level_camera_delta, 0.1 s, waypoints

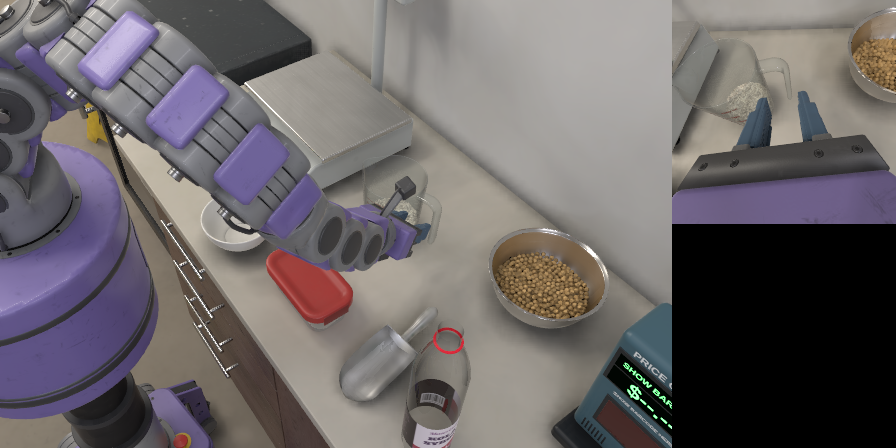R 123 805 725, 52 57 63, 77 0 -63, 36. Camera 942, -1 74 67, 100 1 0

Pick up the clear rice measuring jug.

R510510510500499499500
